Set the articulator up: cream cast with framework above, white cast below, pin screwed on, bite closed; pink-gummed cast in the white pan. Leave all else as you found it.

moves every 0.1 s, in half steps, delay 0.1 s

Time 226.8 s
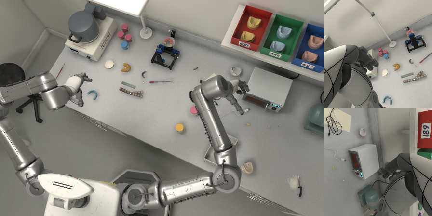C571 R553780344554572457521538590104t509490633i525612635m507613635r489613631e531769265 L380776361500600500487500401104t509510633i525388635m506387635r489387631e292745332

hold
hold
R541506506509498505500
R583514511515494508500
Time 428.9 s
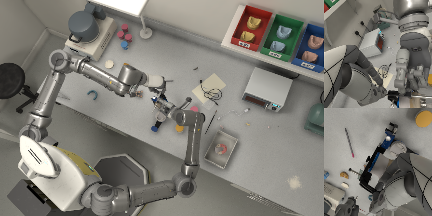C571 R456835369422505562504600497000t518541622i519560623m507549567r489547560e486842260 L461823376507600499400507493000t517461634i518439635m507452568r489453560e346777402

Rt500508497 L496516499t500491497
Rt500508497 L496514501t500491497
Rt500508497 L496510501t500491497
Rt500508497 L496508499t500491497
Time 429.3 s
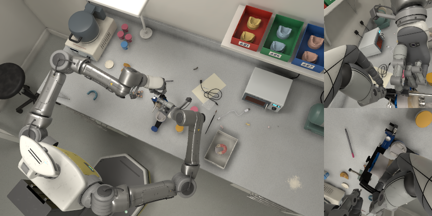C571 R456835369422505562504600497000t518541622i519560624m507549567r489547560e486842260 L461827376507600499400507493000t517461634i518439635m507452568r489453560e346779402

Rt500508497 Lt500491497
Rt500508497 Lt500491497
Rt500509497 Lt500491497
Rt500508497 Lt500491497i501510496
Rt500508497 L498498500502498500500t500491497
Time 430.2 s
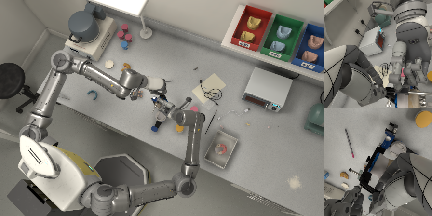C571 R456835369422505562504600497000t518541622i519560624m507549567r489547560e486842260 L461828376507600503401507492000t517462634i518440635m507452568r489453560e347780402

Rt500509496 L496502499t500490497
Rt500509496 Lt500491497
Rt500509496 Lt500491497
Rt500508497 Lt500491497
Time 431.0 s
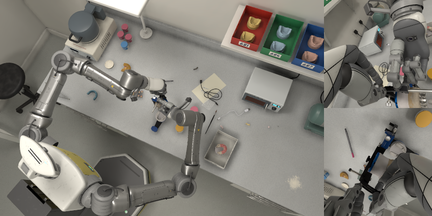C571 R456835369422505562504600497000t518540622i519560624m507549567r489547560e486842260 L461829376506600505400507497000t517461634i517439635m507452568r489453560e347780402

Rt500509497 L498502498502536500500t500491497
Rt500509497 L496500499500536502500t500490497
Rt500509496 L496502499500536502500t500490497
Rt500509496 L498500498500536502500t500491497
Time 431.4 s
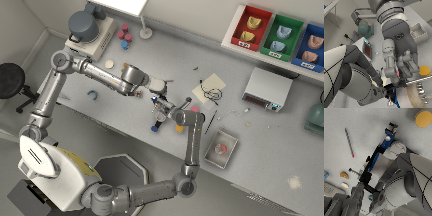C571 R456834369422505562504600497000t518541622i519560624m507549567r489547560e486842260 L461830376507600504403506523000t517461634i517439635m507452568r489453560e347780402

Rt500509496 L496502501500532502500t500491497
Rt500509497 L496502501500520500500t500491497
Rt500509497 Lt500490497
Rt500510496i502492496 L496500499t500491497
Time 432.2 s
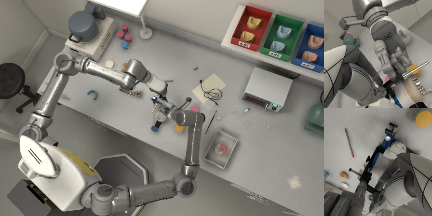C571 R456834369422505562504600497000t518540622i519560624m507549567r489547560e486842260 L461831376507600503410505544000t517461634i517439635m507452568r489453560e349784402

Rt500510496i501492496 Lt499491497
Rt500509497i501493497 Lt499491497
Rt500511496i502491496 Lt499491497
Rt500514495i502488494 L498498498500504500500t499489497i502512496
Rt501515493i503487492 L498500498500516502500t499487496i502513495
Rt501517492i503485491 L496500501500530502500t499487496
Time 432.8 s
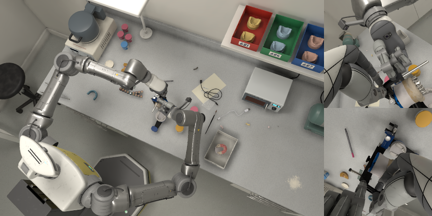C571 R456834369422505562504600497000t518541622i519560624m507549567r489547560e486842260 L461832376507600503411505546000t517462634i517440635m507452568r489453560e349784402

Rt501519491i503483490 L496500501500536500500t499487495
Rt501519491 L496500499500538500500t499487495
Rt501519491 L498498498500538502500t499487496e536516482
Rt501519492i501484491 L498498500500534502500t499491498i501509497
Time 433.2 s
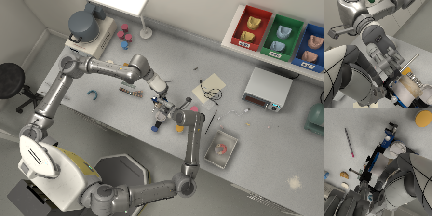C571 R456834369422505562504600497000t518541622i521559623m507549567r489547560e486842260 L461832376506600501426504568000t517461633i517440635m507452568r489453560e353789401

Rt501519492 L498500498500520500500t500497499i501503499
Rt501519492 L496500499500508500500t500500499i500499500
Rt502519491 Lt500500499
Rt502519491 Li500499500
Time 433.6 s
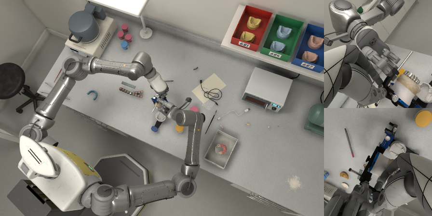C571 R456834369422505562504600497000t518541622i521559624m507549567r489547560e486842260 L461832376506600500436504577001t516463634i518439635m507452568r489453560e357790399

Rt502519491 Lt500501500i500499500
Rt502519491 L496498501500496500500t500501500i500498500
Rt502519491 L496496501500484502500t500502500i499498500
Rt502519491 L496496499503472504500t500501500
Rt502519491 L495494497503466504500t500499500
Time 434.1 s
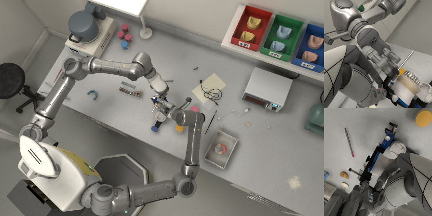C571 R456834369422505562504600497000t518541622i521559623m507549567r489547560e486842260 L461832376505600501432503573004t516464633i517437635m507452568r489453560e356789399

Rt502519491 L496494499501458504500t500500501i500498500m500501505r500502505e485470504
Rt502519491 L498496500500436502500r500503507
Rt502519491 L498498500500418498500i500498500m500501508r500502508
Rt503519491 L496498499499412496500m500500505r500501506
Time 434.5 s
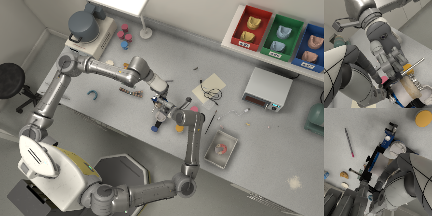C571 R456834369422505562504600497000t518541622i521559623m507549567r489547560e486841260 L461831376501600503411499546005t516465634i517435635m507453571r489455564e352782400

Rt503519491 L496498499499420496500t500498500i500502500m500500507r500501505
L498498498499446496500t501495500i500504500
L498498498499474496500t501495500i500504500
L496498501500496498500t501495500i501505500
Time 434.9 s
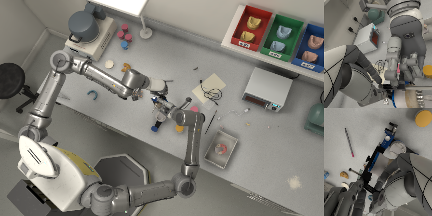C571 R456834369422505562504600497000t518541622i521559624m507549567r489547560e486841260 L461831376501600503400502494003t516463634i517436635m507453579r489457571e349775400

L496498501500516500500t500501500i501505500e504498497
L498500500500548502500t500496499i500504499
L498500500503576504500t501491497i501509497m500500498r500499498
L496500501503590504500t502484495i502513495m500500496r500500497
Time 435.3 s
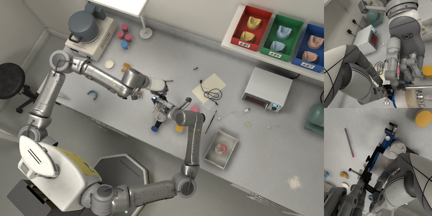C571 R456834369422505562504600497000t518541622i521559624m507549567r489547560e486842260 L461831376502600503400501506000t516462635i517438636m507453580r489457572e349775400

L496498499500594502500t501485495i502513495r500500497
L496498499498596502500t502485495i503514494m500500497r500500497
L496498499498588502500t501489497i502510497
L495498497500558502500t500497499i500503499m500500501r500500501
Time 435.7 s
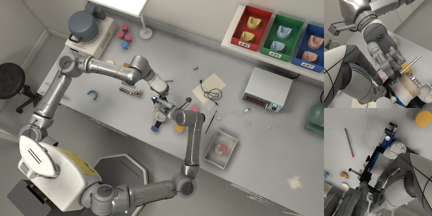C571 R456834369422505562504600497000t518541622i521559624m507549567r489547560e486842260 L461831376502600503426499567000t517460634i517438636m507453576r489457568e355784399

L495498497500526502500t500501500i499500500
L495498497500504502500i499499500
L496498499500484500500t500501500i500499500
L496498501500450498500i500499500e461478520
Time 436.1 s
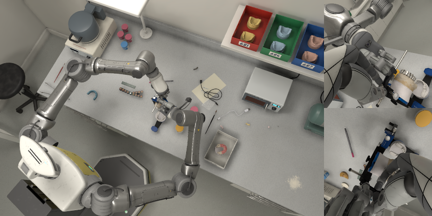C571 R456834369422505562504600497000t518541622i521559624m507549567r489547560e486842260 L461831376502600503445499584001t516462635i517437636m507453577r489457569e362788395

L496500501498420498500t500503500i500497500
L496498501497406496500i500496500
L496498499499406496500
L498496498499410494500m500500501r500500501
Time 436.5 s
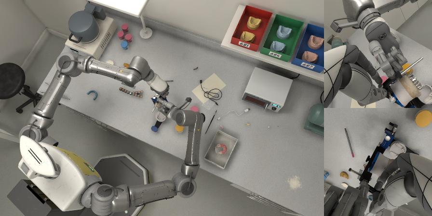C571 R456834369422505562504600497000t518541622i521559624m507549567r489547560e486842260 L461831376500600503412499547004t516464635i517435636m507453577r489457569e352780400

L498498498499420494500t501496500i500503500m500500503r500500502
L498498498499446496500t501494500i500506500
L498498498500474498500t501494500
L498498500500496498500t501494500i501506500
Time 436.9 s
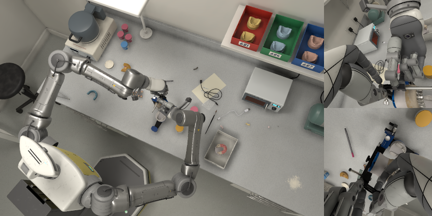C571 R456834369422505562504600497000t518541622i521559624m507549567r489547560e486842260 L460831376501600503400501494002t516462635i517436636m507453579r489457571e349771398

L496498501500516500500t501496499i501504499
L496500499500548502500t501490497i501509497m500500498r500500499
L498500498502576502500t501486494i502514494m500500496r500500497
L498500500502590502500t502485495i503516494
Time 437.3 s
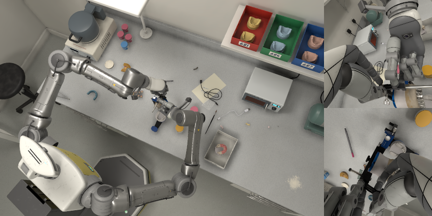C571 R456834369422505562504600497000t518541622i521559624m507549567r489547560e486842260 L460831376501600503400501507000t517461635i517438636m507453580r489457571e349772399

L496498501500594502500t501485494m500500497r500500497
L496498499501596504500t501485495i502514495m500500497r500500497
Rt505519491 L496498499500588502500t501490497i501510497m500500498r500500498e574546468
L495498497500558502500t500497499i500503499m500500501r500500501
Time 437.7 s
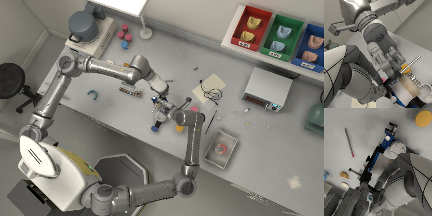C571 R456834369422505562504600497000t518541622i521559624m507549567r489547560e486842260 L461831376502600503426499567000t517460634i518439636m507453575r489457567e356784398

Rt505519491 L495498497500526502500t500501500i501500500
Rt505519491 L496498499500502502500i500499500
Rt505519491 L496498501500482500500i500499500
Rt505519491 L496498501502450500500t500500499i500499500
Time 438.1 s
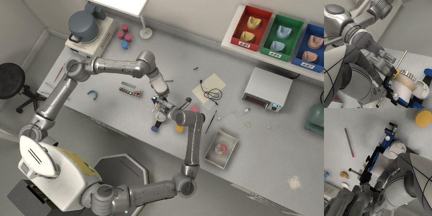C571 R456834369422505562504600497000t518541622i521559624m507549567r489547560e486842260 L461831376502600502446499584001t516463635i518438636m507453576r489457568e362786395

Rt506519491 L496498501502420498500t500502500i500496500e445458525
Rt506519491 L496498501499406496500t500504500i500495500
Rt506519491 L496498499497406494500i500496500e460424500
Rt506519491 L496498499497410494500t500502500i499499500m500500502r500500502
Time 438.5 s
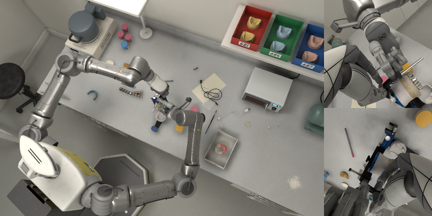C571 R456834369422505562504600497000t518541622i521560624m507549567r489547560e486842260 L461831376501600503412499547004t516464634i518435636m507452576r489457568e352778399

Rt506519491 L498496498499420496500t501496500i500504500m499501504r500500503
Rt506519491 L498498498499446496500t501494500i500506500r500500503
Rt506519491 L498500500500474498500t501494500i500507500
Rt506519491 L496500503500496500500t501495500i500507500
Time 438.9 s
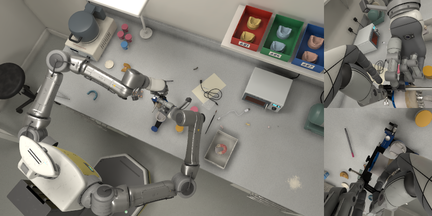C571 R456834369422505562504600497000t518541622i521560624m507549567r489547560e486842260 L461831376502600502400502494002t516463635i517436636m506453579r489457571e349767397

Rt506519491 L496498501502516500500t500498499i500504499
Rt506519491 L496500501502548500500t501492497i502509496m500500499r500500499
Rt506519491 L496502501502574502500t501487495i502514494m501500496r500500497
Rt506519491 L496498501503590504500t501485495i503516494
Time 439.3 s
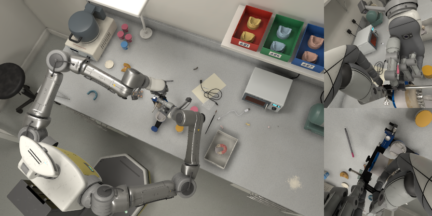C571 R456834369422505562504600497000t518541622i521560624m507549567r489547560e486842260 L460831376501600503400501507000t517461634i517438636m506453580r489457571e349768397

Rt507519491 L496498501501596504500t501486495r500500497
Rt507519491 L496498499498596502500t501486495m500500497r500500497
Rt507519491 L495498497498588502500t501487496m500500497r500500497
Rt507520491 L495498497500556502500t501487496i502516494m500500497r500500497
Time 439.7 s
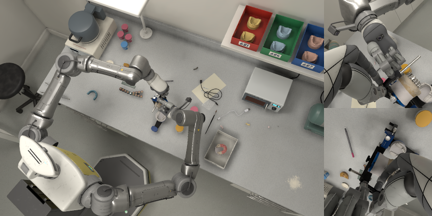C571 R456834369422505562504600497000t518541622i521559624m507549567r489547560e486842260 L461831376502600503426499567000t517460634i518439636m507453576r489457567e355781398

Rt507520491 Lt501487496m500500497r500499497
Rt507520491 L496498499500504500500t501485495i502515494m500500497r500499497
Rt507519491 Lt501485495m500500497r500499497
Rt507519491 Lt501485495m500500497
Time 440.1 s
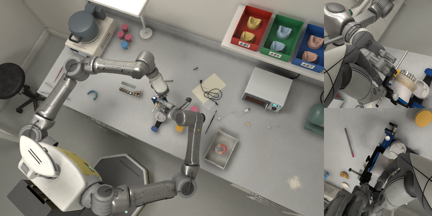C571 R456834369422505562504600497000t518541622i521560624m507549567r489547560e486842260 L460831376502600503444499583000t517461634i517440636m507453572r489456563e361785395

Rt507519491 Lt501490497i502510497
Rt507519491 L496498499500504500500t500497499i500503499m500500501r500500501
Rt507519491 Lt500501500i500499500
Rt507519491 L495498497500498500500
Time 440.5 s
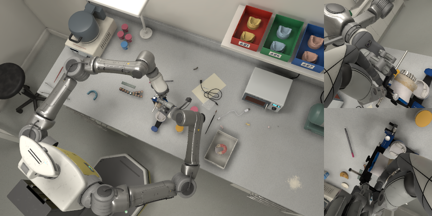C571 R456834369422505562504600497000t518541622i521560624m507549567r489547560e486842260 L460831376502600503446499584000t517462634i517439636m507453570r489455562e361785395

Rt508519491 L496498499500484500500t500501500i500499500e492490503
Rt508520491 L496498501500452500500
Rt508520491 L496498501500420498500t500503500i500496500
Rt508520491 L496498501499406496500i499496500e447430512
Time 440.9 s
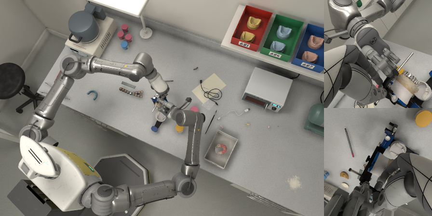C571 R456834369422505562504600497000t518541622i521560624m507549567r489547560e486842260 L461831376501600503427498569002t516463635i517437636m507453571r489455563e358783397

Rt508519491 L496498499499406494500
Rt508519491 L497498496499410494500t500500499i499498500m500500502r500501503
Rt508519491 L497498496497420494500t501496500i501504500m499500509r500501509
Rt508519491 L498498500499446496500t501494500i501507500
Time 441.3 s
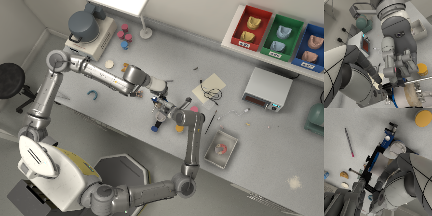C571 R456834369422505562504600497000t518541622i521560624m507549567r489547560e486842260 L460831376501600503400501509006t516466634i517434636m507453572r489456564e349767397

Rt508519491 L498498500500474498500t501496500
Rt508519491 L498498500500496498500t501495500i501506500
Rt508519491 L496500501500516500500t501496499i501506498
Rt508519491 L496500501502546502500t501491497i502511496m500500498r500500497
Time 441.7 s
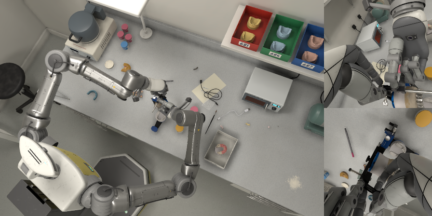C571 R456834369422505562504600497000t518541622i521560624m507549567r489547560e486842260 L461831376502600503400502493000t516462635i517438637m506453580r489456572e349763395

Rt508519491 L496500501502572502500t501486495i502516493m500500496
Rt509519491 L496500501500584502500t501486495r500500497
Rt509519491 L496498501500590502500t501485495i502516494m501500497r500500497
Rt509519491 L496498501500594502500t501485495m501500497r500500497
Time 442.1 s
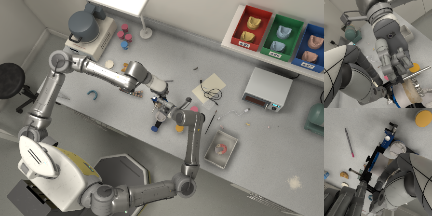C571 R456834369422505562504600497000t518541622i521560624m507549567r489547560e486842260 L461831376501600503410500543000t517461634i517440636m506453576r489456568e350771398

Rt509519491 L496498499500592502500t501488497i502513496m500500498e569564475
Rt509519491 L495498497500566502500t500496499i501505499m499500500r500500501
Rt509519491 L495498497500532502500t500501500i500500499m499500502r500500502
Rt509520490 L496498499500506502500i500499500
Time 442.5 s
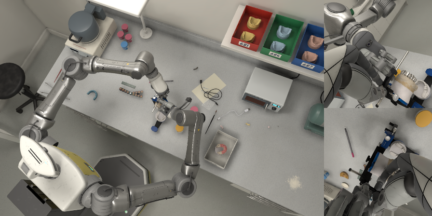C571 R456834369422505562504600497000t518541622i521560624m507549567r489547560e486842260 L460831376502600503445499583000t516462635i517439636m506453575r489456567e360783395

Rt509520491 L496500501498488500500t500500499i500499499
Rt509520491 L496498501500456498500i500499500
Rt509520491 L496498501500426498500t500502500i500497500e451454520
Rt509520490 L496498501500410498500t499504500i499495500
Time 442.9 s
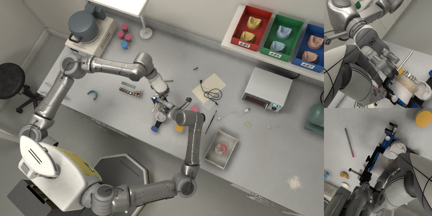C571 R456834369422505562504600497000t518541622i521560624m507549567r489547560e486842260 L461831376501600503429499571002t516463634i517438636m506453576r489456568e358782396

Rt509520490 L498498498499408496500t499503500
Rt509520490 L498496498497410494500t500501500
Rt510519491 L498496498497416494500t500498500i500501500m500500504r500500503
Rt510520490 L496498499499438496500t501495500i501505500e504456477
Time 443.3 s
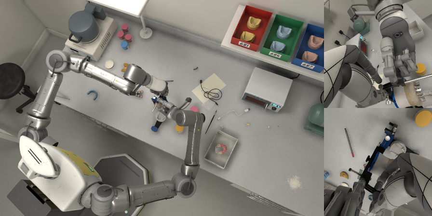C571 R456834369422505562504600497000t518541622i521560624m507549567r489547560e486842260 L460831376501600502401500512006t516466634i517434636m506453577r489456568e350765396

Rt510520490 L498498498501466496500t501495500r500500503
Rt510520490 L498498500502492498500t501495500i501506500
Rt510520490 L496500501500508500500t500501500i500503500
Rt510519491 L496500501500534502500t500495498i500506498m500500499r500500499
